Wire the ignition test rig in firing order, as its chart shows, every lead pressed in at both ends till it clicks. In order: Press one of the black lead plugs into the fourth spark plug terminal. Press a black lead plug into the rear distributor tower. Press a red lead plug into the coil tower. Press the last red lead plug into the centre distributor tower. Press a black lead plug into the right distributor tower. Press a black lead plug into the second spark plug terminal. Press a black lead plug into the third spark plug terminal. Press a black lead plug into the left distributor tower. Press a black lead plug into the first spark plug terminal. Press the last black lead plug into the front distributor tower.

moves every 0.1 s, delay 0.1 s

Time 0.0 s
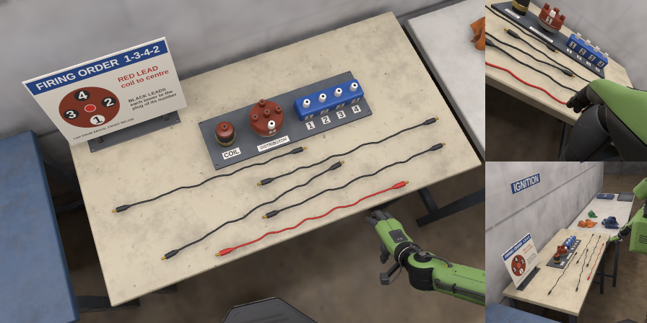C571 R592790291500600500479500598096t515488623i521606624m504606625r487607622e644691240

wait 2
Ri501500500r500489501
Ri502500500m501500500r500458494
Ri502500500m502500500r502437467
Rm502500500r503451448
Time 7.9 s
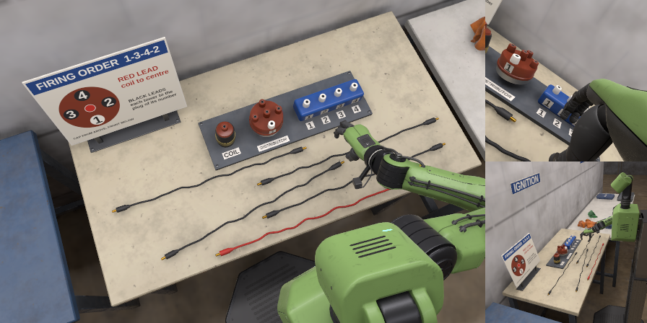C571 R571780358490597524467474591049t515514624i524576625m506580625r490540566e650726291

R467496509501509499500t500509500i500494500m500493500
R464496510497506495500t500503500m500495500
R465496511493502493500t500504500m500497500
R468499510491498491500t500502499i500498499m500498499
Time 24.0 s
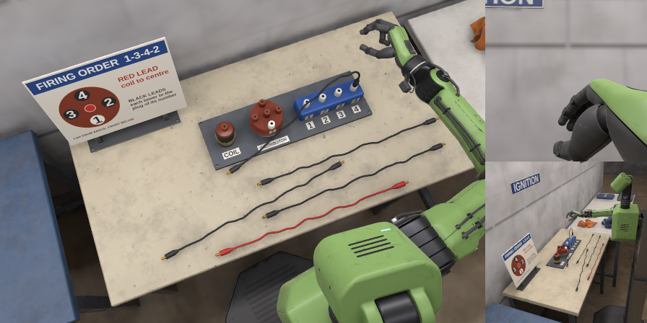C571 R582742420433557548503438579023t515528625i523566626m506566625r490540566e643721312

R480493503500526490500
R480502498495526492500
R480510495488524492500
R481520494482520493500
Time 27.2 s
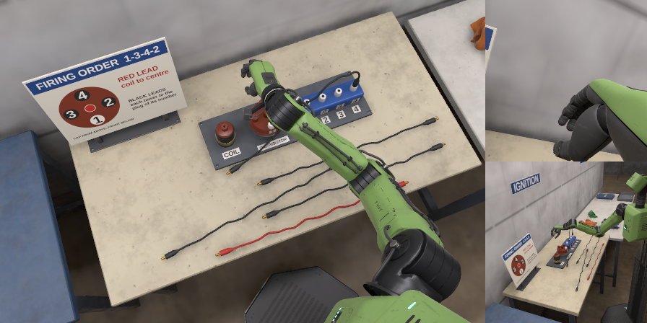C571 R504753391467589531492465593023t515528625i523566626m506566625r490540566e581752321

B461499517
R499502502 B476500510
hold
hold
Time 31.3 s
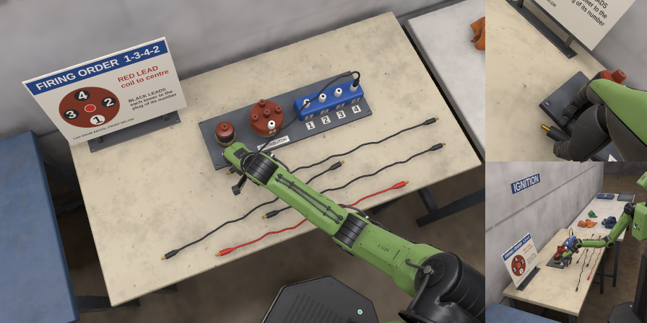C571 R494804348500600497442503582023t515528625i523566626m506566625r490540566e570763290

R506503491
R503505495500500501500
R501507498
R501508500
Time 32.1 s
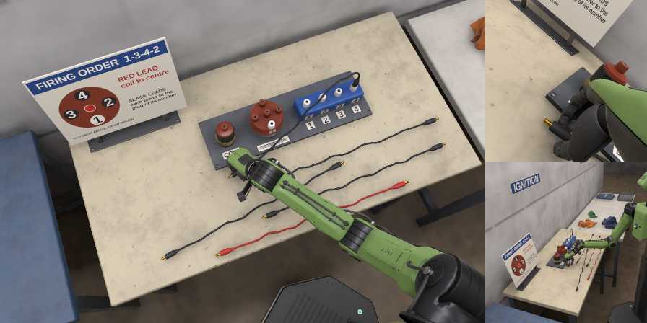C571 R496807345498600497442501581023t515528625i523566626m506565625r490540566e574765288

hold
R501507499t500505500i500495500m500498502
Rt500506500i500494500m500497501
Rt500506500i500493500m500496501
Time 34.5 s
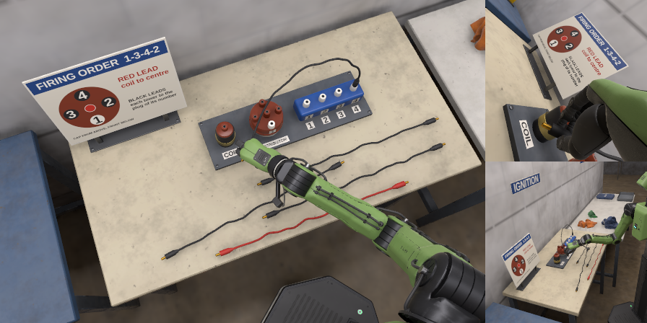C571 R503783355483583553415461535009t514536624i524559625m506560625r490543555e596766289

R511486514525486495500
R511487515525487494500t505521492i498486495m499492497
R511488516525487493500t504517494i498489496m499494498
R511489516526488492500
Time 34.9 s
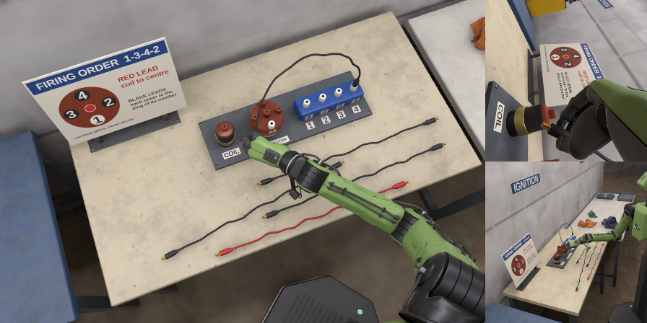C571 R508777361476562575408461503009t514535624i524559626m506560625r490543555e606763293

R511490517526488492500
R510490520526489492500t504518494i498488496
R510491522526490492500t504519493i498488495m500493497
R510492526527492491500
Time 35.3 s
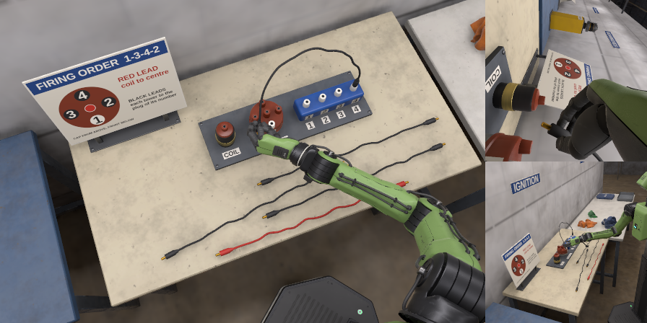C571 R512771369469534589406477476010t514535624i524559626m506560625r490543555e614758299

R510494529526494492500
R507496534523497494500
R504499537518501495500t505521492i497487495
R499503533510505498500m500492496
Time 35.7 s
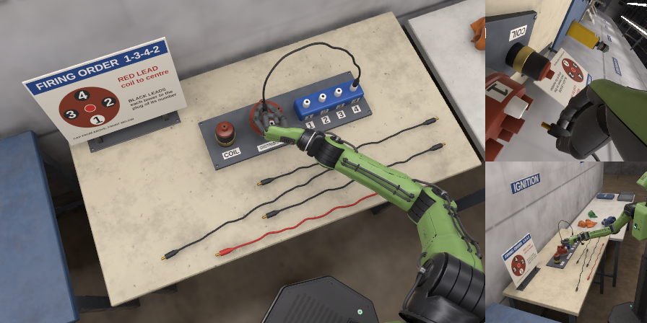C571 R516768382464506593407497464010t514535624i524559625m506560625r490543555e615753304

R496505526503506500500
R496504514499505500500t505523491i498486495
R498502505
Rt504524490i497485494
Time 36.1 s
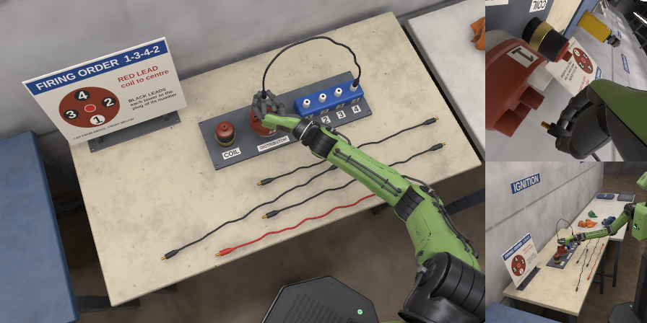C571 R515770391470502595405500470009t515535624i524559625m507560624r490543555e608754306

hold
R500500500t504522491
R498503501500500501500
R497506501499500501500
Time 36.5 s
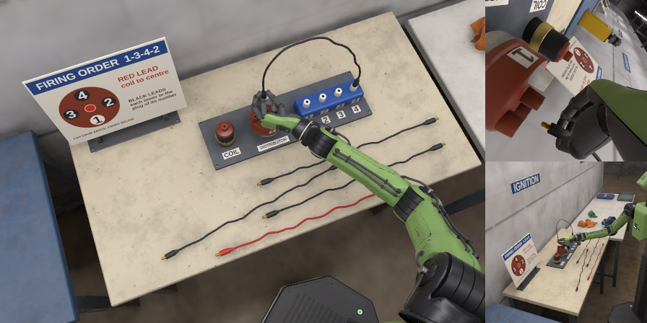C571 R515770391471502596404500471009t515535624i524560625m507560625r490543555e607755306

R497508500499501501500
R499509500
R500509500
R500508499
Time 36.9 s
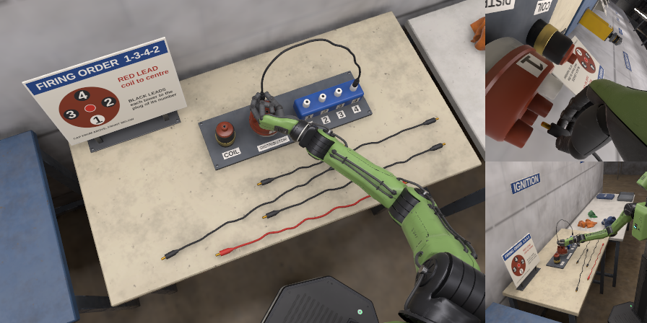C571 R514773392471503596404499471009t515535624i524560625m507560625r490543555e605756305

R500506499
R500505500
R500504500
hold
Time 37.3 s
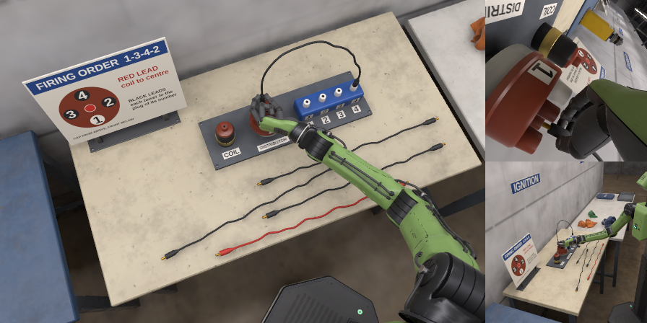C571 R514776392471503596404499471009t515535624i524560625m507560625r490543555e604757304

R500502499
hold
hold
Rt506526489i497483493m499490496
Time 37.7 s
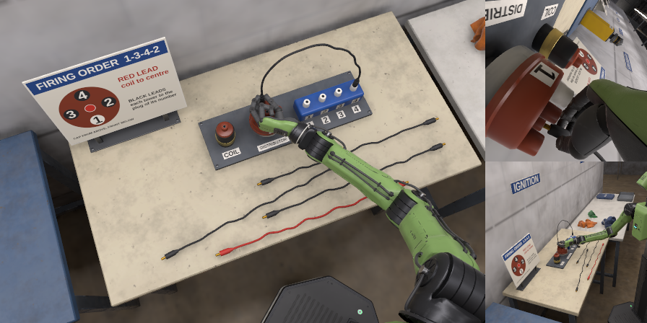C571 R514776392471502596404499471009t514535624i523560625m507560624r490543555e603757304

R501501500t506529487i497482492m499489495
R501502500499500501500t507536481i496478490m499485493
R502505501498499504500t507537480
R502508502498498506500t507538480i494476489m499483492
R504512502i490477489m498483492
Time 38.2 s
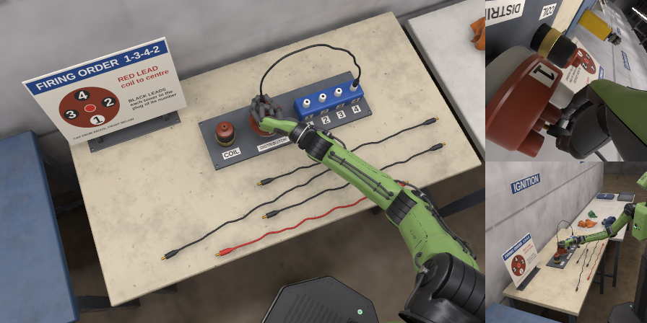C571 R514776392470502595405496471008t515536624i529558625m507560625r490543555e603757304

R504514502
R503514502t510538479i495477489
R503516502
R504519502498501498500t508538479i495480491m498481490
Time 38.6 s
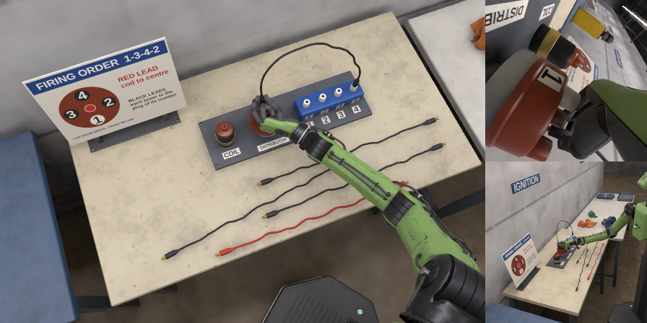C571 R514778392469501595405491469008t512536624i525558625m507560625r490543555e601757304

R505520503
R505519503
hold
hold
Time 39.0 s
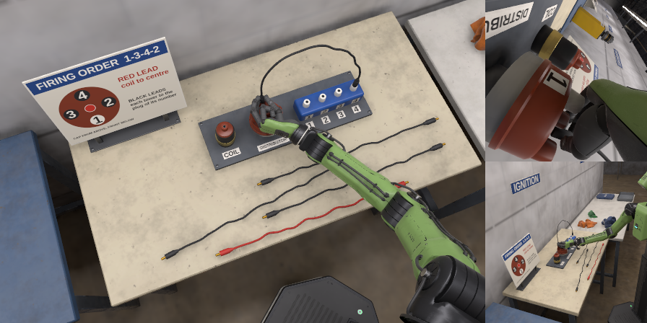C571 R514779392469500595405491469008t508537623i521559625m502561625r490543555e600758304

R502507501498500498500t507524490i500486495m502487494
R501500500499499499500t501504499i500498499m501498499
R501498499t500499500i500501500m500501500
R501498499500500499500t499498500i499502500m499503500
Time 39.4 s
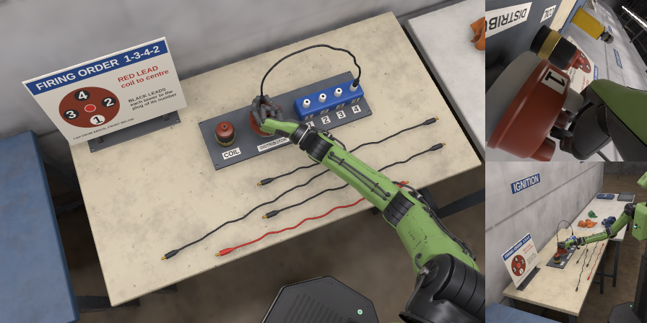C571 R514778392468501595406491469010t509535623i521560626m503562625r490543555e601758304

R500498499500502495500t500497500i499503500m499503500
R499498500501504491500t500497500i499503500m499504500
R499498501501504493500m500501500
R499500501t501497500i501501500m501499500r500499502
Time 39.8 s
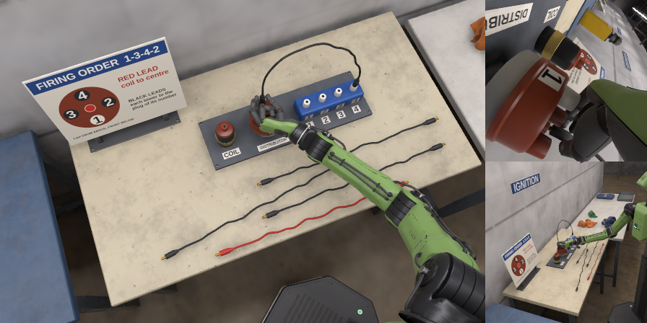C571 R515778392472503596404499472018t509532623i520564626m501566625r490543555e603757304

Rt504497500i502500500m503498500r500499505
R500500499500500500500t505498501i503500500m503499500r500497506
Rt504499501m503500500r500498506
Rr500499505
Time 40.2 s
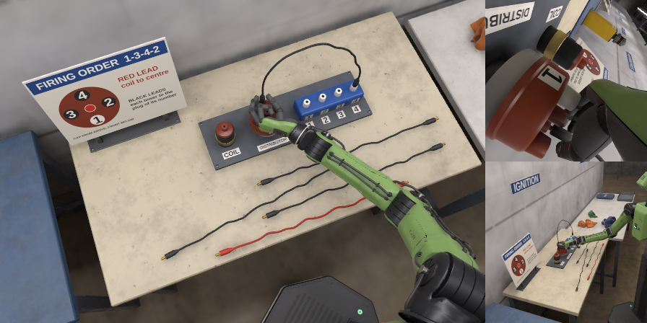C571 R514778392472503596404500472020t513529624i523564626m505564625r490540561e603757304

R500500500t502504500i501495500m501496500r500500504
Rt501506500i500494500m501495500
Ri500493500m500495500
Rt501500500i500498499
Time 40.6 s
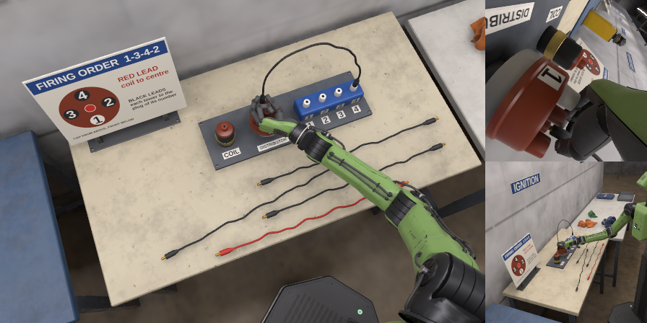C571 R514778392472503596404500472013t515532625i524560626m506561626r490540566e603757304

Rt502515495i499491497m500493497r500501499
Rt504530487i497485493m499487493r500500497
Rt505540479i496479491m499482490
Rr500500497
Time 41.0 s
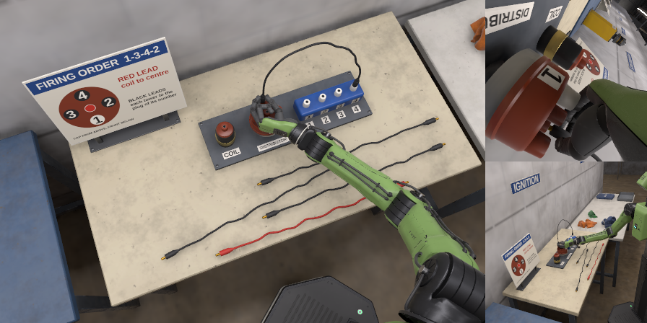C571 R514778392472503596404500472010t515534624i524559625m506559625r490540564e603757304

Ri495479491m498482490r500500497
Rr500500497
Rr500500497
hold
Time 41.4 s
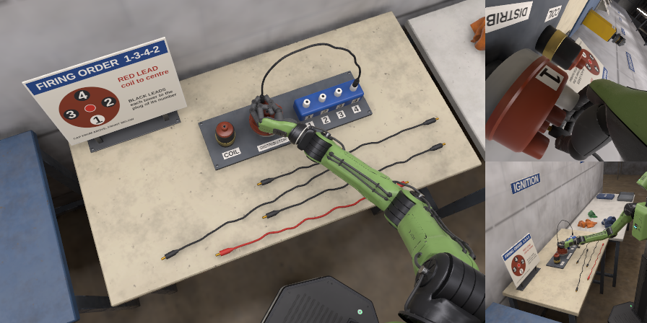C571 R514778392472503596404500472009t516534624i526558626m509559625r490540560e602757304

R501502500499500501500m496481490r500501498
R502503501498498505500
R503505501498498507500
R502508501t507538479i494479490r500501498
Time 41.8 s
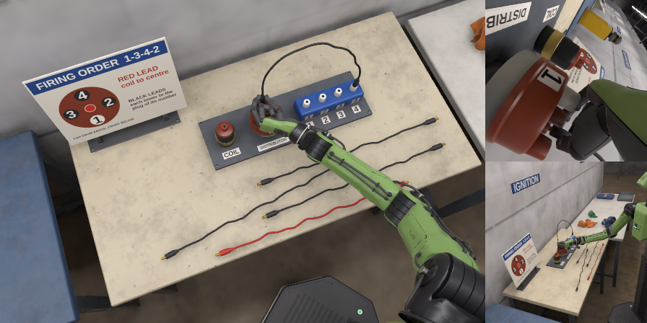C571 R515778392471503596405495471008t514535624i526558626m501558625r490541558e602757304

R501510501
R501512501
R501514501t509538480i501478490r500501499
R502515501
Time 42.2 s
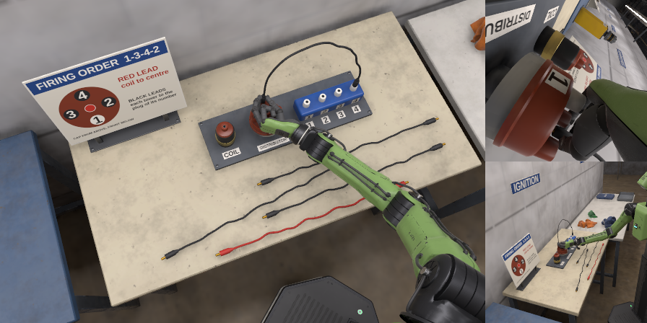C571 R515780392470502595405492470008t511535623i518559625m499559625r490542556e601758304

R502515502
R502513502
hold
Rt510537480m506480488
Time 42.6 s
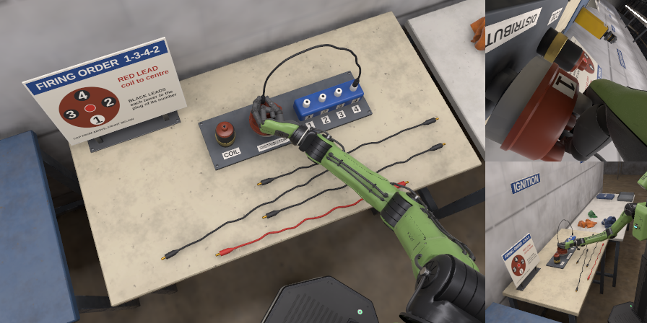C571 R515781392470501595405492470009t510535623i516559625m499559625r490543555e600758303

hold
hold
R501504500499500499500t510534484m504480489
R501498499499499500500t505516495i503489497m502491497
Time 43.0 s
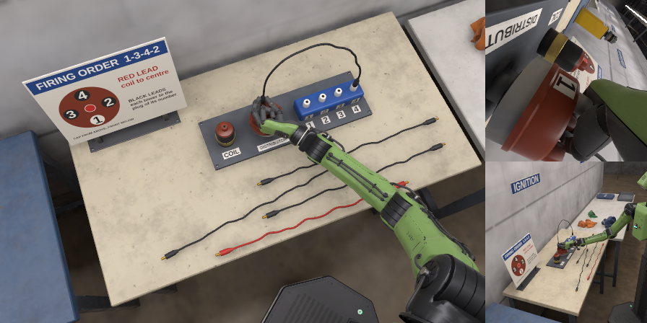C571 R515781392470502595405492470009t508535623i516559625m502560625r490543555e600758303

R501497499500499500500t500499500i500501500m497500500
R501497498t499499500i499502500m495502500
R503495493502498500500t500498500i499503500m497503500
R505492487503496500500t500497500i499503500m498503500
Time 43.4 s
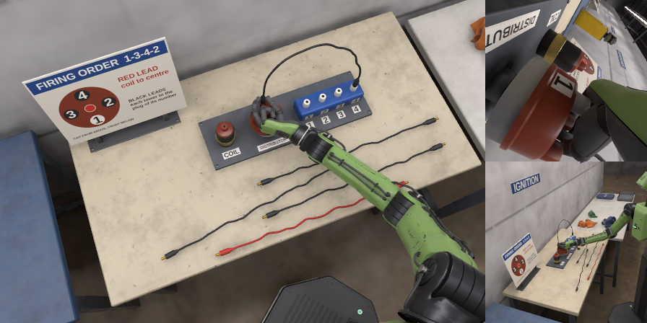C571 R515781391469502595405493469014t509533624i516561626m501562625r490543555e602758303

R509489480502494499500t502494500i501505500m501504500r500499503
R512485476500492498500t504495501i503503500m504502500r500499505
R518479473495493494500t505497501i505502500m505501500r500499505
R520475473489495489500i505501500r500499506
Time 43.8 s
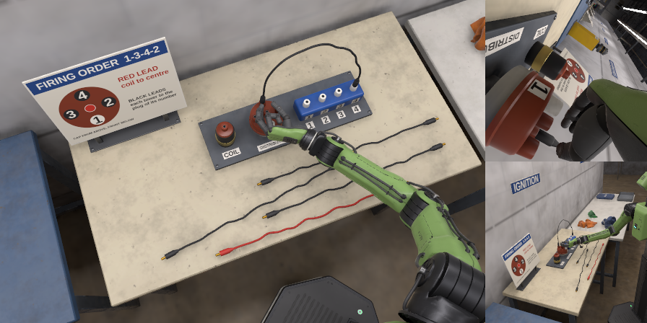C571 R519776383460502592408495461023t512527624i518565626m503565626r490542559e611756303

R518476477484503488500m502501500r500499505
R515481484481511489500t501501500i502500500r500499504
R512485491481518494500m501500500
R510489495482521498500i501500500r500500501
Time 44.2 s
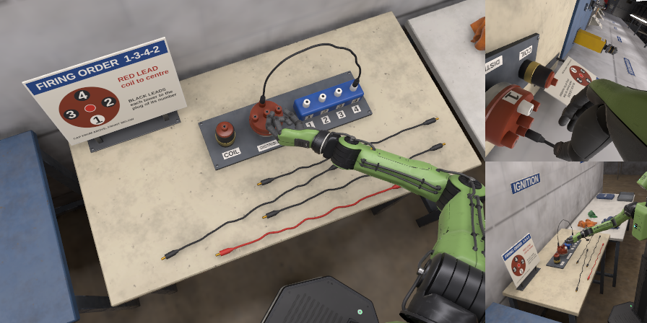C571 R526768375469529591405501468024t514527625i523566626m505566626r490540565e629742309

R509491498482522503500r500500501
R510492499483523505500
R509493500484523507500
R508495500485523508500
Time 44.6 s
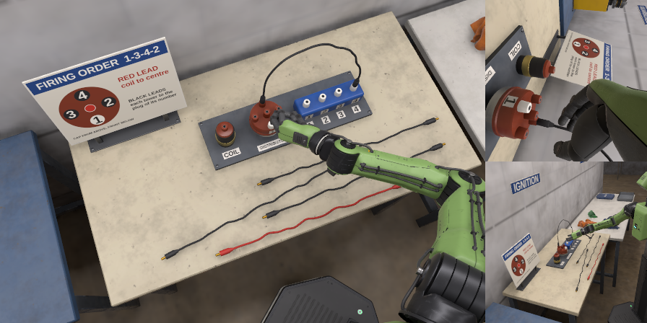C571 R531765373496551586400492500023t515528625i524566626m506566626r490540566e628740312

R507495501486523509500
R508496502486523510500
R508496503487523510500
R508497504487523510500
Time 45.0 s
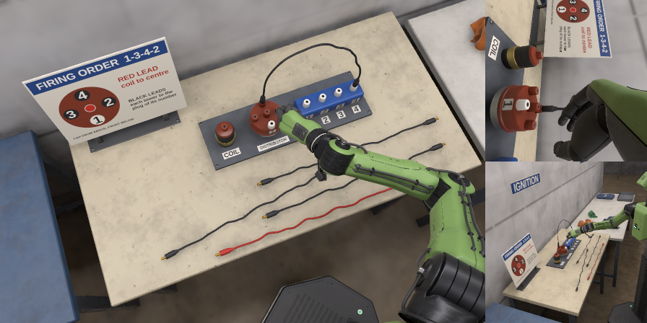C571 R535764373513568572408482534023t515528625i524566626m506566626r490540566e623744312

R508497504488524511500
R508498504488524511500
R509498504489524510500
R509499504490523510500
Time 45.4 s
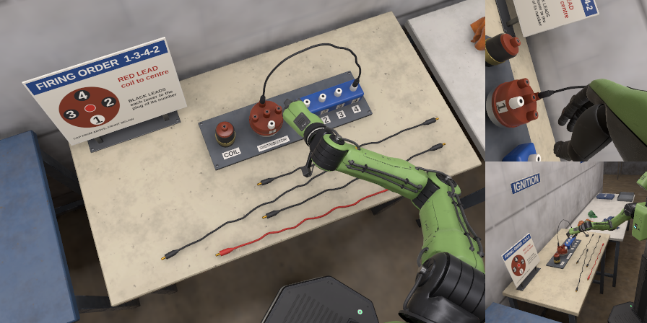C571 R539764374523582553428478566023t515528625i524566626m506566626r490540566e616746312

R508500504491522509500
R508501504492520508500
R507501503493518507500
R506500503495516506500
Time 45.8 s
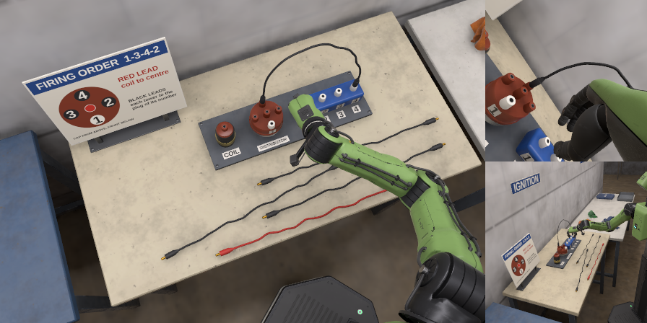C571 R542765375525590534454480586023t515528625i524566626m506566626r490540566e609748314

R504500502497510503500
hold
R501500500500500500500
hold
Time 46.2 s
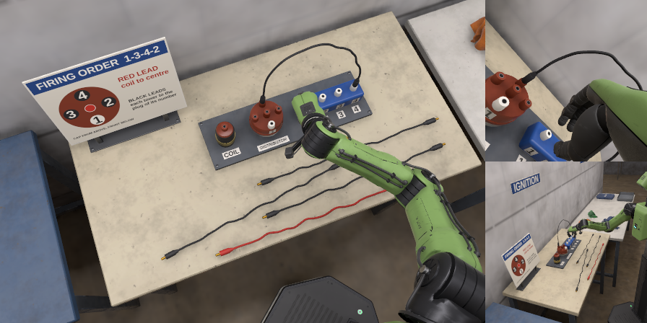C571 R543765375525593528465482592023t515528625i524566626m506566626r490540566e606748314

hold
hold
B497500506
B491500518
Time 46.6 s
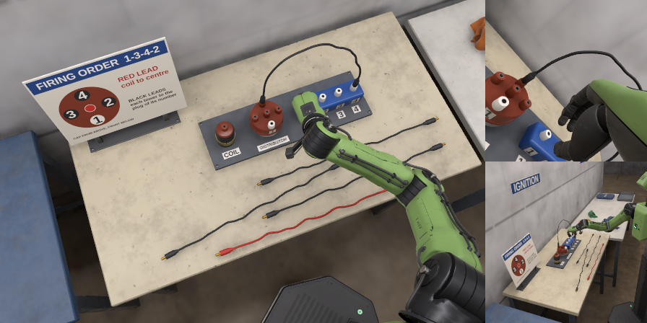C571 R543765375525593528465481592023t515528625i524566626m506566626r490540566e607748314

R500500499 B485500533
R500499498 B479499547
B474498559
R499499499 B469498569
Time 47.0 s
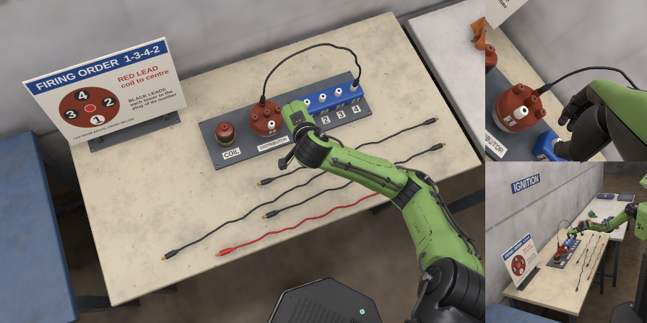C571 R534765367522593530457482588023t515528625i524566626m506566626r490540566e603748313

B465497576
B463497581
R500499499 B461497584
B461497582
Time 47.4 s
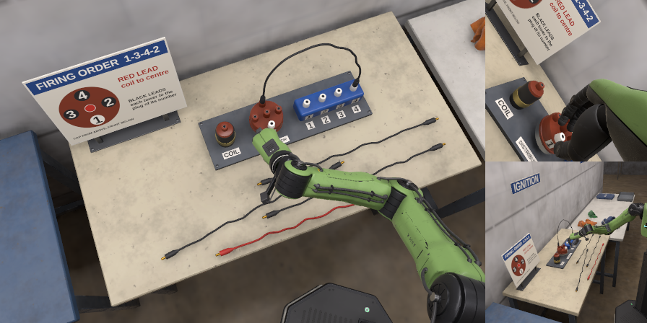C571 R515765347515593534439482577023t515528625i524566626m506566626r490540566e594748309

B462497581
B465497577
R500501500 B468497570
B472498560
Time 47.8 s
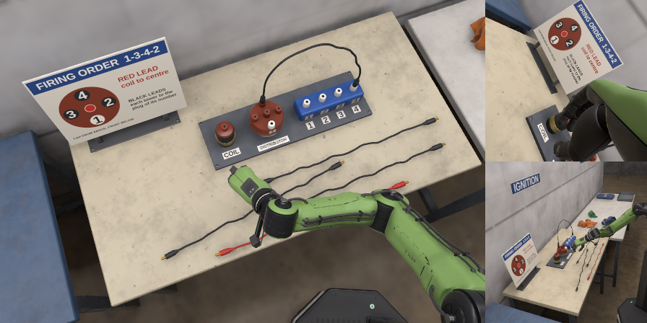C571 R500765322507593536423482562023t515528625i524566626m506566626r490540566e585748302

B477498547
R500500501 B483499535
B489499521
R499501501 B495499510
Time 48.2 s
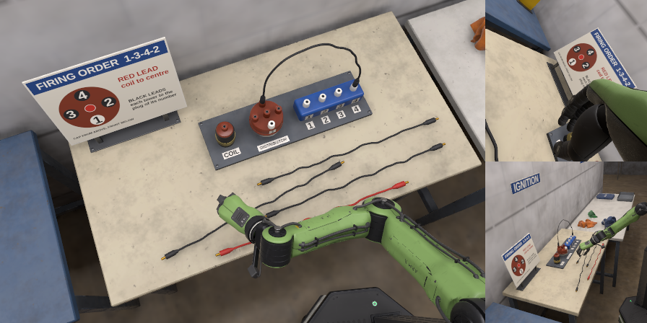C571 R494765306502593537416481551023t515528625i524566626m506566626r490540566e581748297

B499499513
B501499528
B501499542
R499500498 B500499544
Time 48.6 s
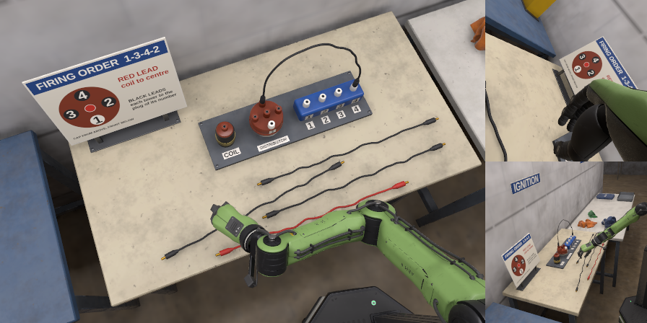C571 R489765299500593537413481547023t515528625i524566626m506566626r490540566e578748295

B500499532
hold
R502500502
hold
